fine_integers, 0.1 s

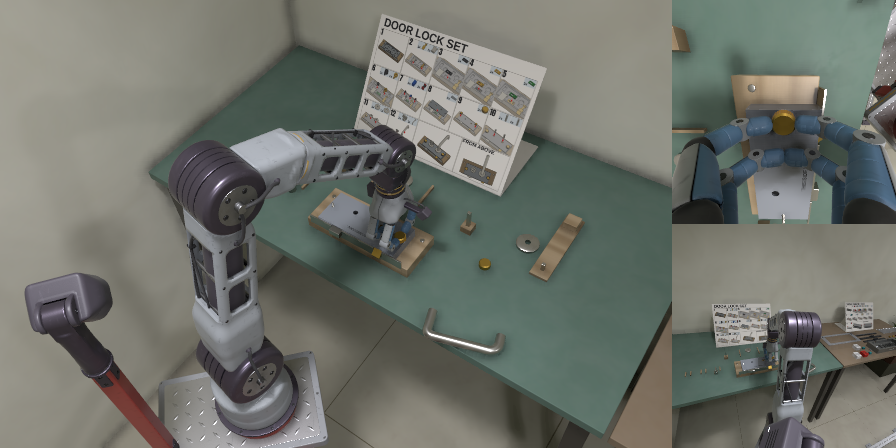R 539 -347 61, 1 0 -100, -70 71 -1, 21, tips 18 -18 131, 18 18 132, -18 7 127, -18 -7 127. Base. Camera -295 -185 1143, 64 -3 -77, -17 -98 -10
53937,-34654,6100,-11880,28998,-129,2087,1849,-1845,13103,1842,1842,13161,-1842,651,12683,-1842,-691,12719,0,0,0

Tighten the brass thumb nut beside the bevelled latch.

53936,-34682,6094,-12634,28675,-126,2059,1855,-1837,13101,1842,1881,13139,-1842,671,12660,-1842,-721,12709,-14,4,-2
